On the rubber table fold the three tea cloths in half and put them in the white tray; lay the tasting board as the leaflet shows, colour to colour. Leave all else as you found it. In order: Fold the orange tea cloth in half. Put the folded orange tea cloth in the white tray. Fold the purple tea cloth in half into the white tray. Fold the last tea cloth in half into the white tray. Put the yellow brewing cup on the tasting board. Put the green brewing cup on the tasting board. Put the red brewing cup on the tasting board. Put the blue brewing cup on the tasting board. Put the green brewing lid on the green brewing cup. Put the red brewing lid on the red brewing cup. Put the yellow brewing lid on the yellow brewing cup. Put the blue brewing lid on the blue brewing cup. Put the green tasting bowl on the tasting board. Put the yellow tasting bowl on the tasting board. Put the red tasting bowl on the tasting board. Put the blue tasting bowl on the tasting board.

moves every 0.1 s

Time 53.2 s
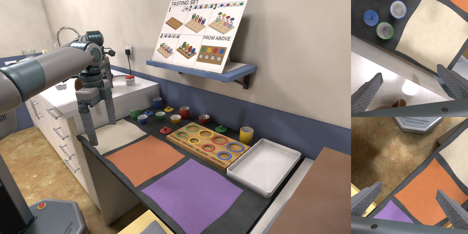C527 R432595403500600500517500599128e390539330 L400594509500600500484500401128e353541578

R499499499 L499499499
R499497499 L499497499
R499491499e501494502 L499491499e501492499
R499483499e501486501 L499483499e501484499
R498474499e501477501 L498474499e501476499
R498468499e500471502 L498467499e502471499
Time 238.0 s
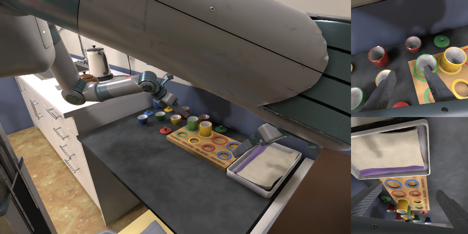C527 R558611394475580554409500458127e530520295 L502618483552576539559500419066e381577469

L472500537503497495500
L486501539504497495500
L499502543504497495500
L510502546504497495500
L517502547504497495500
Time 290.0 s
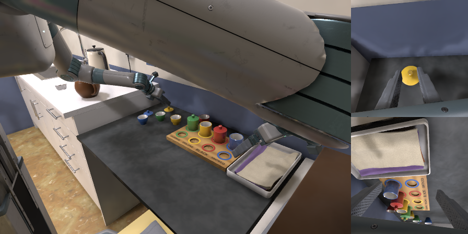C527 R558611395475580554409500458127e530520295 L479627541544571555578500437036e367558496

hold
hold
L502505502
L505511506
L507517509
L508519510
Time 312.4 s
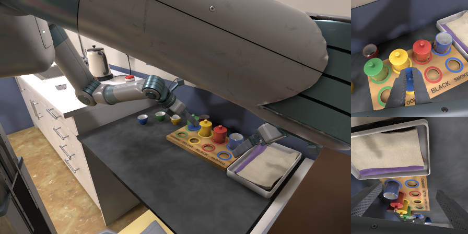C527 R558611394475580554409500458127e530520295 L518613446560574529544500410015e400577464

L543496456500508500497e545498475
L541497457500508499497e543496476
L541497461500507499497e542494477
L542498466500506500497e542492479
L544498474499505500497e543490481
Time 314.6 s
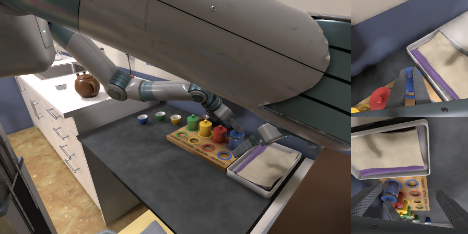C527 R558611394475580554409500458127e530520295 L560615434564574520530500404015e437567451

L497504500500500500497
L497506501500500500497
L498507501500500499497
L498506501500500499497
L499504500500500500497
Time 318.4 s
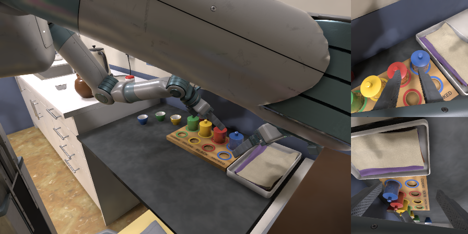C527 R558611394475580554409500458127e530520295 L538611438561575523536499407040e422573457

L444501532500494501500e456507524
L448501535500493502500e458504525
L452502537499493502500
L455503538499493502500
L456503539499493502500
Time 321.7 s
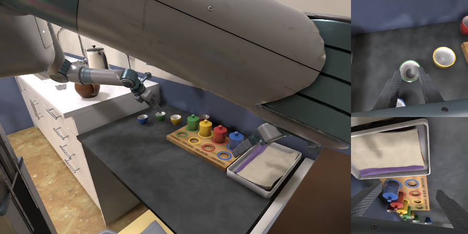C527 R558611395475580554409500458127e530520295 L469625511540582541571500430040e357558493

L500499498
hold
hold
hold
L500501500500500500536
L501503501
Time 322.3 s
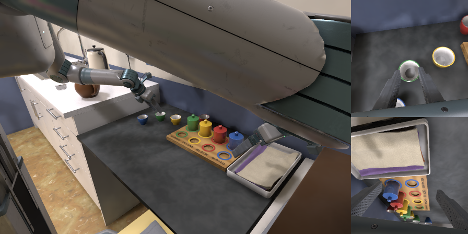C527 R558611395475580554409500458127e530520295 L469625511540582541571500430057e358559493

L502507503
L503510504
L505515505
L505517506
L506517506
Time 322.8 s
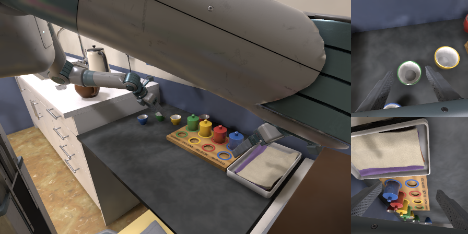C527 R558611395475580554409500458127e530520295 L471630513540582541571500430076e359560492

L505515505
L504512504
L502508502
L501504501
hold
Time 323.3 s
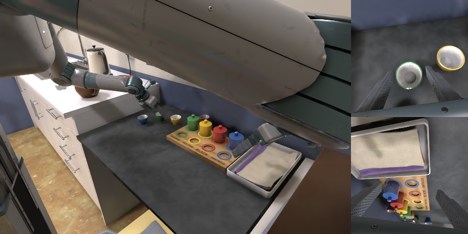C527 R558611395475580554409500458127e530520295 L472635514540582541571500430076e362562490

hold
hold
L499499500500500500497
L499499500500500500497
L499499500500500500497
hold
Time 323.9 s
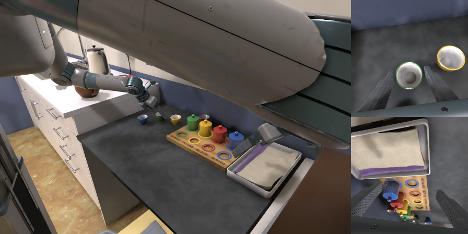C527 R558611395475580554409500458127e530520295 L472635514540582541571500430070e362562490

L499499500500500500497
hold
L500499499500500500497
hold
L499499499500500500497
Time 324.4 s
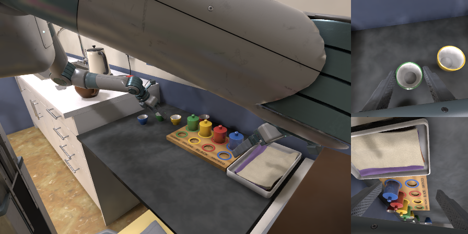C527 R558611395475580554409500458127e530520295 L472635514540582541571500430064e362562490

hold
L499499499500500500497
hold
L500499500500500500497
hold
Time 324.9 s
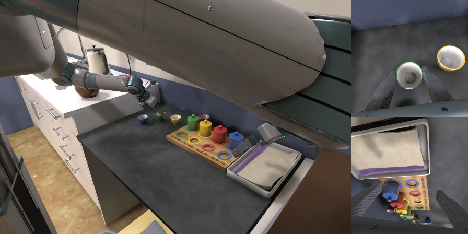C527 R558611395475580554409500458127e530520295 L472635514540582541571500430059e362562490

L499499500500500500497
L499499499500500500497
L499499499500500499497
L499499499500500499497
L499499499500500500497
L499499500500500500497
L499499500500500500497
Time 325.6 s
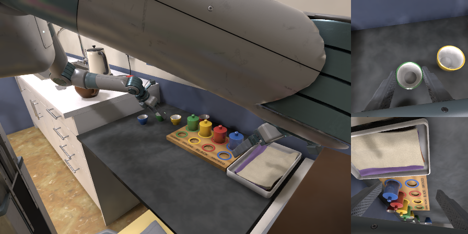C527 R558611395475580554409500458127e530520295 L472635514540582540571500430059e362562490

L499496500501500500497
L499489500501500500497e502496506
L498482493500501500497
L496478480500502500497
L497479466500503500497
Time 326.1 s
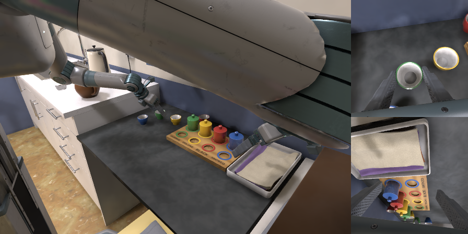C527 R558611395475580554409500458127e530520295 L472630511541582540570500429059e361560492

L502484455500505500497
L511488450500505500497
L519493447500506500497
L525495448500506500497e526519479
L530497451500506500497e531518480
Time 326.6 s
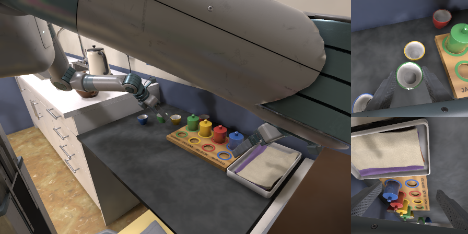C527 R558611395475580554409500458127e530520295 L478626491543582537565500424058e364566485

L533498454500506500497
L536499455500506499497
L536499457500506499497
L536499458500506499497
L534501462500506500497
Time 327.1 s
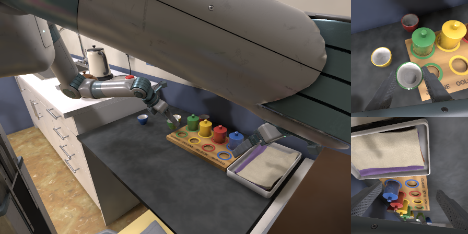C527 R558611395475580554409500458127e530520295 L493626474547582534558500419058e378573476

L529504467499505500497e533509483
L523506474499503500497e527507486
L516506481500502500497e519505489
L510504487500501500497
L505502493500501500497
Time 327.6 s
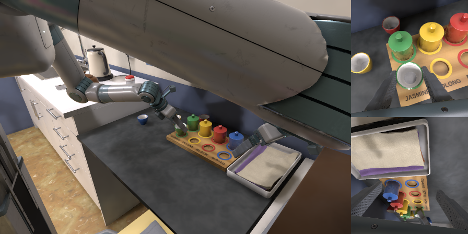C527 R558611394475580554409500458127e530520295 L501628465548582532555500417058e388576470

L501500497500501499497
L500499499500500499497
hold
L499499500500500500497
L499500500500500500497
L499502501500500500497
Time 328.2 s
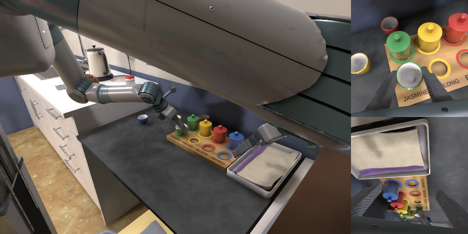C527 R558611394475580554409500458127e530520295 L501629464548582532555500416058e388576470

L500504501
L499505501
L499506500
L499505500
L499504500
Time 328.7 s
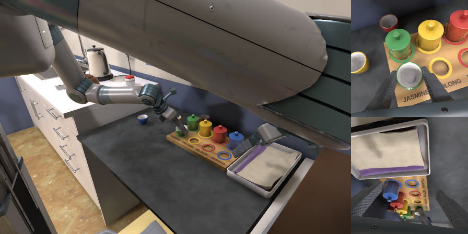C527 R558611394475580554409500458127e530520295 L502631464548582532555500416058e388577469

L499502500
L499501500500500500497
L499499500500500500497
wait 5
L499499500500500500497
L499499501500500500497
L499499501500500500497
hold
hold
L499499500500500500497
L499499500500500500497
hold
hold
L499500500500500500518
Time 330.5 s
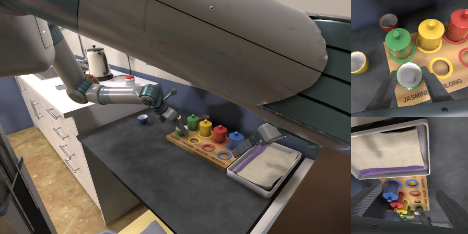C527 R558611394475580554409500458127e530520295 L502632465548582532555500416058e388577469

hold
hold
hold
L497494499
L493486496
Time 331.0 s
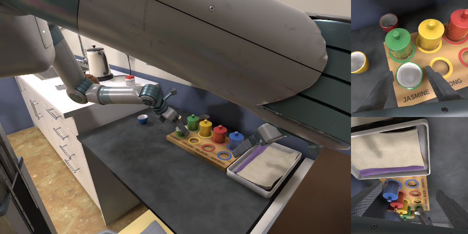C527 R558611394475580554409500458127e530520295 L502632465548582532555500416076e388577469

L489477494
L487472495
L485474505500499500500e492495511
L481481520500498500500e486492519
L477489536500497500500e480488526
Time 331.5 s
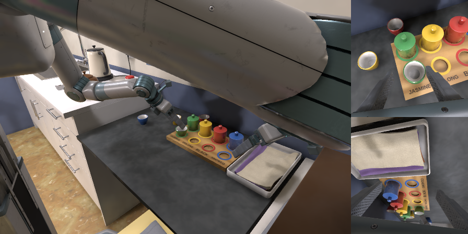C527 R558611394475580554409500458127e530520295 L496622466547582532556500417076e384575472

L475494547500496500500e475484530
L478497552500496500500
L484500552500496500500
L492503551
L499507549500497500500
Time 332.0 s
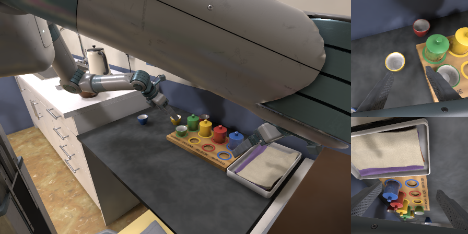C527 R558611395475580554409500458127e530520295 L489622487546582534560500420076e376569483

L504507544
L505507535500497499500
L504504523
L502503512
L500500505
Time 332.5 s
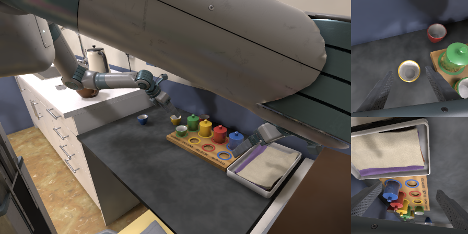C527 R558611395475580554409500458127e530520295 L491625498545582535562499422076e376566487

hold
hold
hold
L502507502
L505515504
L508522506
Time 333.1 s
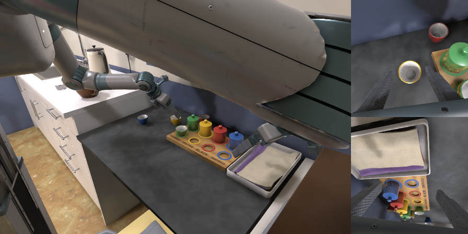C527 R558611395475580554409500458127e530520295 L492628499545582535562500422076e376567487

L508524507
L507520506
L505515504e510501499
L503508502e507500501
hold
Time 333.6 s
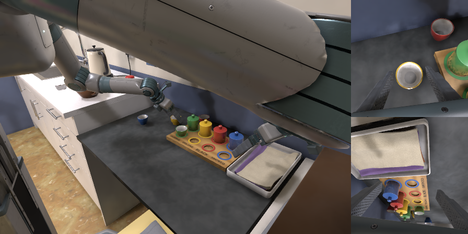C527 R558611395475580554409500458127e530520295 L495635501545582535562499422076e380568485

hold
hold
hold
L499499500500500500497
hold
L499499500500500500497
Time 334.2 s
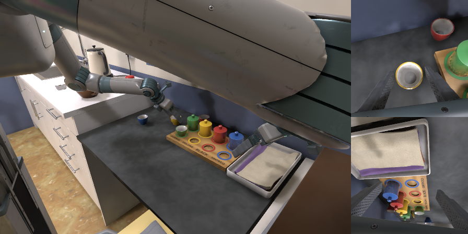C527 R558611395475580554409500458127e530520295 L495635501545582535562500422070e380568486

hold
L499499500500500500497
hold
L499499500501500500497
hold
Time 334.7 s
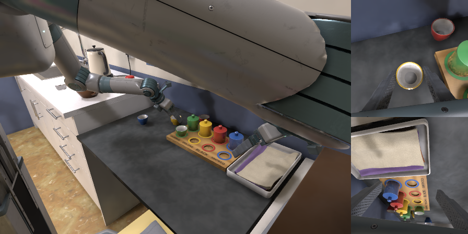C527 R558611395475580554409500458127e530520295 L494635501545582536562500422064e380568486

L499499499500500500497
hold
L499499500500500500497
hold
L499499500500500500497
hold
L499499500500500500497
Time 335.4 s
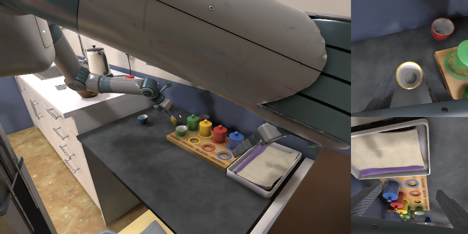C527 R558611395475580554409500458127e530520295 L494635501545582536562500422059e380568486

L499499500500500500497
L499499500500500500497
L499499500500500500497
L499499500500500500497
L499499500500500500497
L499498500500500500497
L499494499500500500497
L499487499500500500497
L498478495500500500497
L496471489500500500497
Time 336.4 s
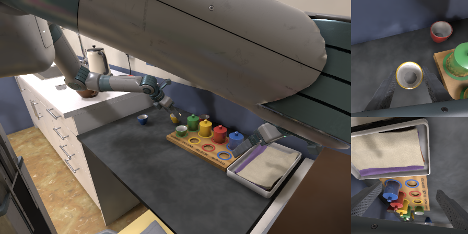C527 R558611395475580554409500458127e530520295 L494632501545582535562500422059e380567486

L492469477500500500497
L490470466500500500497
L491474456500500500497
L494479450500499500497
L500485449500499500497e512515476
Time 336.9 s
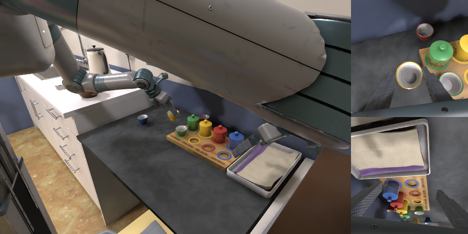C527 R558611395475580554409500458127e530520295 L491620486545582535562500422059e378569483

L507490450500499500497e519516474
L516493453500500500497e527515472
L523496454e533515469
L529497455500500500500e538513468
L532498457e540511467
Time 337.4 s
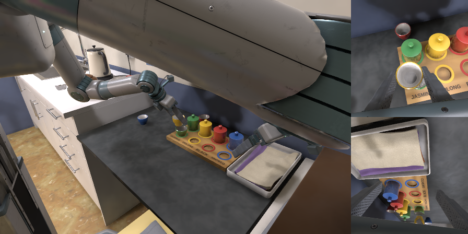C527 R558611395475580554409500458127e530520295 L499618467544582536563500422059e388575472

L535501457500499499500e542509466
L536504458500499499497
L532508463500500499497
L526511471500500500497
L517517480
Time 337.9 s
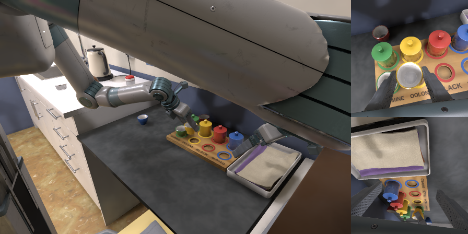C527 R558611394475580554409500458127e530520295 L512621453544582536563500423059e403578458

L511521488
L505521493
L502517497
L500510499
hold
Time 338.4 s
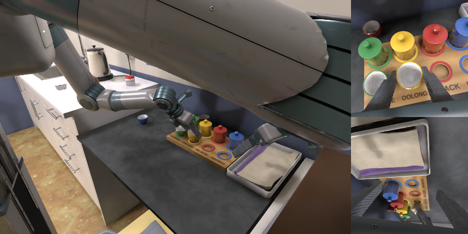C527 R558611394475580554409500458127e530520295 L515628450544582536563500423059e405579454

L499501500
hold
hold
L499502500
L499504501
L500506501
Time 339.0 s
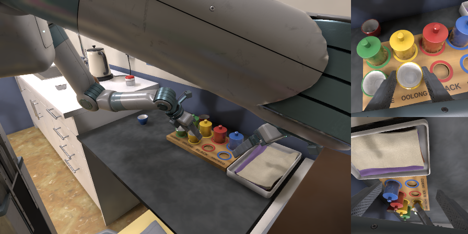C527 R558611394475580554409500458127e530520295 L515630450544582536563500423059e405579454

L499506501500500500497
L499505500500500500497
L499504500500500499497
L499502500500500499497
L499500500500500500497
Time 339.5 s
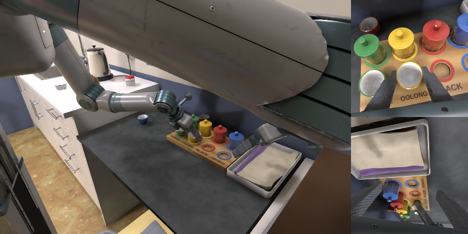C527 R558611394475580554409500458127e530520295 L516632450544582536563500423059e405580454

L499499500500500500497
hold
hold
L499499501500500500497
L499499501500500500497
L499499501500500500497
L499499500500500500497
L499499500500500500497
L499499500500500500497
L499499500500500500511
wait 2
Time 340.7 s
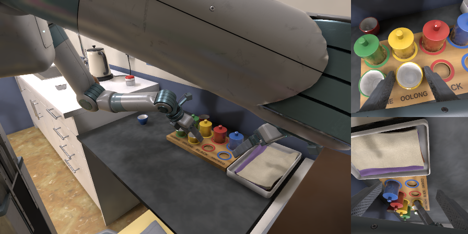C527 R558611394475580554409500458127e530520295 L516632450544582536563500423070e405579453

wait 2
L497497500e501499504
L496494498
L494489497
L493485495
L491482495
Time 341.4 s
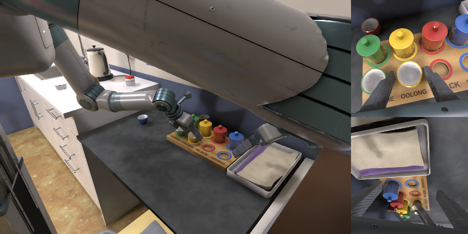C527 R558611394475580554409500458127e530520295 L514629449544582536563500423070e405579454

L491479495
L492477499501499498500
L492476505502498497500
L489476515503496496500
L485476525504495495500e488498514
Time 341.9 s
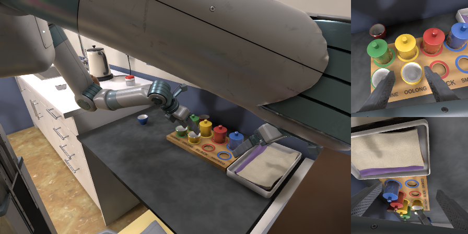C527 R558611394475580554409500458127e530520295 L512621448545581538564500423070e403580455

L483478531505494494500
L484481535506494494500
L490485535506495495500
L496488535505496495500
L504490535504496495500
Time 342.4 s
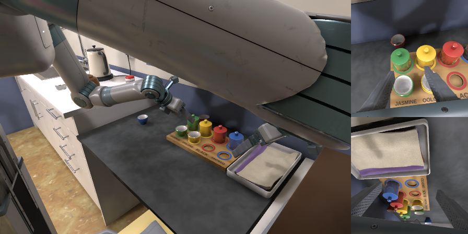C527 R558611394475580554409500458127e530520295 L506613462548574547570500429070e396579461

L510492537504496495500e504494516
L514494536504496496500e509493515
L518496535504497497500
L520500531
L521504529
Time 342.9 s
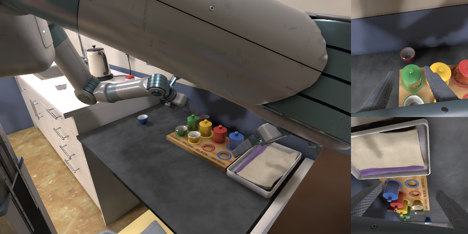C527 R558611394475580554409500458127e530520295 L512612476549569553573500432070e399576466

L522509527
L523513526500500499500
L522516524
L520517523e517493507
L517518520
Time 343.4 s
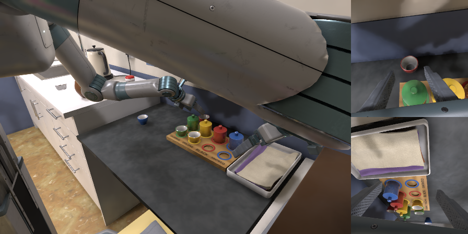C527 R558611394475580554409500458127e530520295 L521616486549568554574500432070e405574469

L515517517499500500500
L512518514499500501500
L510516512
L508515509
L505513507
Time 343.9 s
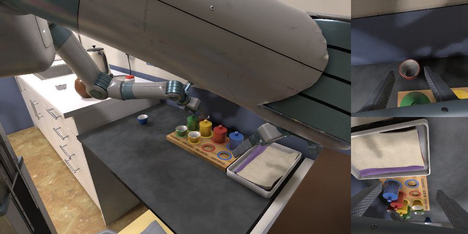C527 R558611394475580554409500458127e530520295 L527624492549569553574500432070e410573470

L503510506
L502507504
hold
L500501501
hold
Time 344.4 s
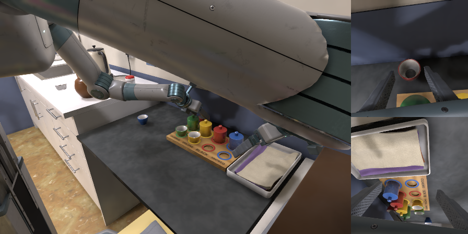C527 R558611394475580554409500458127e530520295 L528628494549569553574500432070e411572469

hold
L500500501499500500507
L501502502499500501500
L503505504498500501500
L504507506498500502500
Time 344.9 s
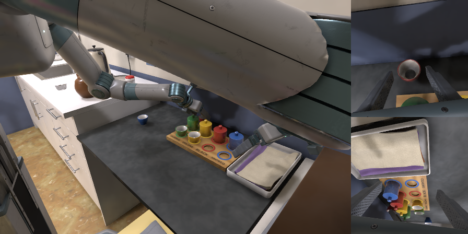C527 R558611394475580554409500458127e530520295 L529629495548570552574500432077e412572469

L505510508497500503500
L507512509496500503500
L507512509496500503500
L507510507497500503500
L504508505498500502500
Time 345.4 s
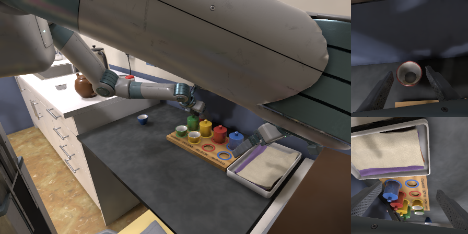C527 R558611394475580554409500458127e530520295 L532633498545575549574500432077e417570470

L502505504
L501503503499500501500
hold
hold
hold
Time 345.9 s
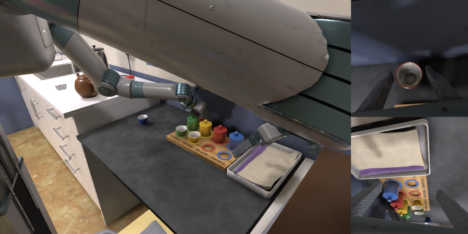C527 R558611394475580554409500458127e530520295 L533635499544576548574500432077e419569470

hold
L499499500500500500497
L499499500500500500497
L499499500500500500497
hold
L498499500500500499497
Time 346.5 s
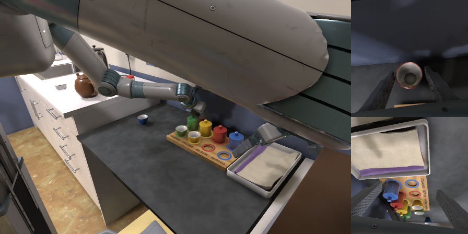C527 R558611394475580554409500458127e530520295 L533635499544576548574500432071e419569470

hold
L498499500500500500497
hold
L499498500500500500497
L499499500
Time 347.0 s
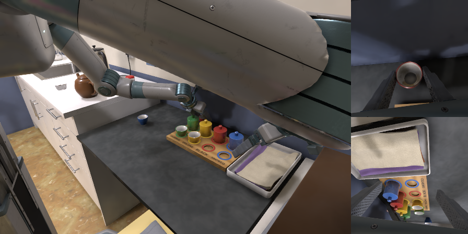C527 R558611394475580554409500458127e530520295 L533635499544576548574500432062e419569470

L499499500500500500497
hold
L499499500500500500497
hold
L499499500500500500497
L499499500500500500497
L499499500500500500497
L499499500500500500497
L499499500500500500497
L499499501500500500497
L499499501500500500497
L499499501500500499497
hold
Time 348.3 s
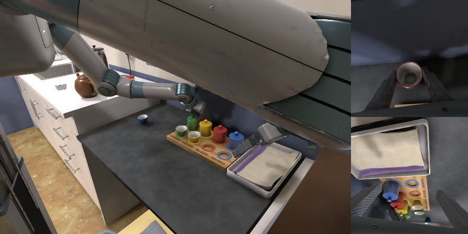C527 R558611394475580554409500458127e530520295 L533635499544575548574500432059e419569470

L499496500
L498493501501500499500
L497490502502500498497
L494489504503500497497
L489490509503500497497e488500510
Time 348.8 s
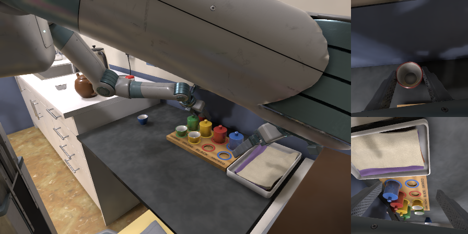C527 R558611394475580554409500458127e530520295 L532632500546573550574500432059e417570471

L483491515503500497497
L477492520502500498497
L471493522502501498497
L465493519501501499497
L460494514
